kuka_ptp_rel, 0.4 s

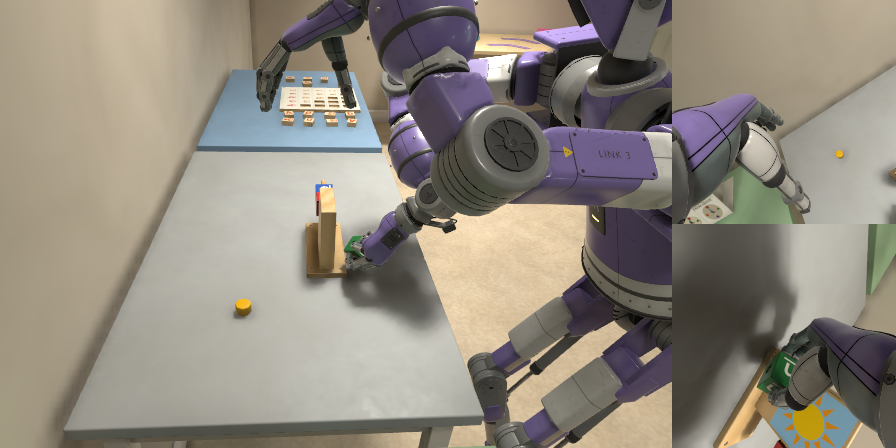R joints 107 32 -124 125 19 -88 30, 438 -153 65, 45 -72 -53, 53 69 -49, 37, tips 15 21 124, 24 73 125, 6 73 125, -10 43 56. L joints 117 13 -49 90 51 -115 54, 555 23 451, 0 0 -100, -100 0 0, 96, tips 15 12 123, 21 -106 124, 4 -106 125, -13 -107 122. Torso joints 428. Base. Camera 568 675 655, -8 -84 -53, -100 7 4

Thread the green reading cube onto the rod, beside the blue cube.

R: PTP_REL {A1 -3.27, A2 18.29, A3 -2.89, A4 3.57, A5 -14.25, A6 7.20, A7 -30.18}
R: GRIP(22.0)
R: SET_thumb({thumb_x -1.6, thumb_y -0.7, thumb_z 0.0})
L: PTP_REL {A1 -0.12, A2 0.08, A3 -0.01, A4 0.07, A5 0.00, A6 0.06, A7 0.00}
